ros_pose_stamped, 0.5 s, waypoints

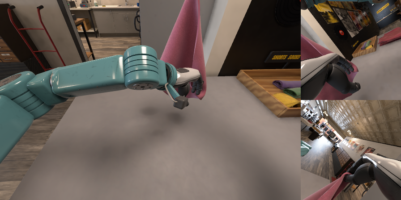R 584 -104 1287, 22 53 -82, 32 75 57, 0, tips 17 40 126, 22 51 126, 7 49 126. L 474 -134 1031, 12 -37 -92, -66 67 -35, 40, tips 15 -20 125, 21 -74 125, 4 -75 125. Base. Head 0 43. Camera 186 0 1284, 73 0 -68, 0 -100 0
right_pose: {position: {x: 0.5840, y: -0.1036, z: 1.2870}, orientation: {x: 0.189, y: 0.935, z: 0.295, w: 0.058}}
right_gripper: {position: 0.0000}
right_thumb: {thumb_x: 0.0167, thumb_y: 0.0395, thumb_z: 0.1255}
right_index: {index_x: 0.0221, index_y: 0.0514, index_z: 0.1260}
right_middle: {middle_x: 0.0074, middle_y: 0.0488, middle_z: 0.1257}
left_pose: {position: {x: 0.4744, y: -0.1339, z: 1.0305}, orientation: {x: 0.357, y: -0.913, z: 0.197, w: 0.012}}
left_gripper: {position: 0.0398}
left_thumb: {thumb_x: 0.0151, thumb_y: -0.0196, thumb_z: 0.1246}
left_index: {index_x: 0.0213, index_y: -0.0742, index_z: 0.1255}
left_middle: {middle_x: 0.0039, middle_y: -0.0746, middle_z: 0.1254}
base: {forward: 0.0000, left: 0.0000, turn_left: 0.000}
head: {pan: 0.000, tilt: 0.749}

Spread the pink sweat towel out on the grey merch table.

right_pose: {position: {x: 0.5839, y: -0.1035, z: 1.2872}, orientation: {x: 0.188, y: 0.935, z: 0.295, w: 0.058}}
right_gripper: {position: 0.0001}
right_thumb: {thumb_x: 0.0189, thumb_y: 0.0758, thumb_z: 0.1067}
right_index: {index_x: 0.0187, index_y: 0.0267, index_z: 0.1133}
right_middle: {middle_x: 0.0048, middle_y: 0.0373, middle_z: 0.1183}
left_pose: {position: {x: 0.4930, y: -0.1541, z: 1.0244}, orientation: {x: 0.357, y: -0.914, z: 0.192, w: 0.014}}
left_gripper: {position: 0.0397}
left_thumb: {thumb_x: 0.0152, thumb_y: -0.0195, thumb_z: 0.1246}
left_index: {index_x: 0.0212, index_y: -0.0739, index_z: 0.1259}
left_middle: {middle_x: 0.0049, middle_y: -0.0746, middle_z: 0.1253}
base: {forward: -0.0002, left: 0.0002, turn_left: 0.000}
